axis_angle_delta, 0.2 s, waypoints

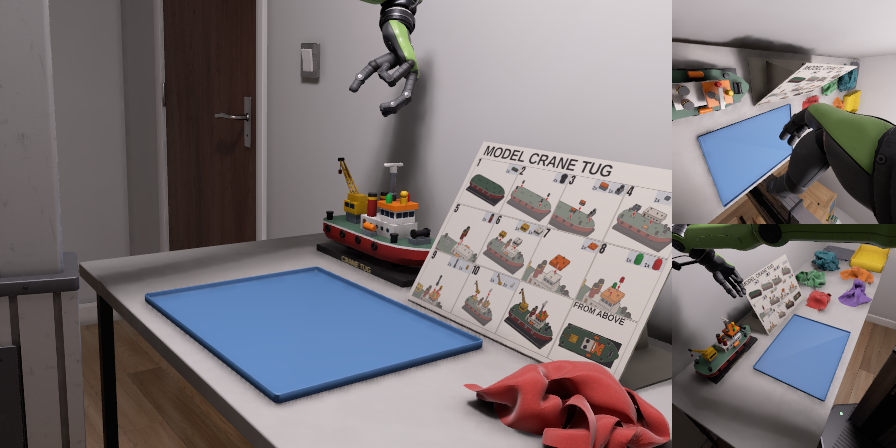R 246 -644 334, -5 73 -68, -77 -46 -44, 60, tips 15 9 124, 24 84 125, 7 84 125, -10 40 66. Base. Camera -981 -121 397, 91 -34 -22, -35 -94 2

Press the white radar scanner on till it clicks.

done
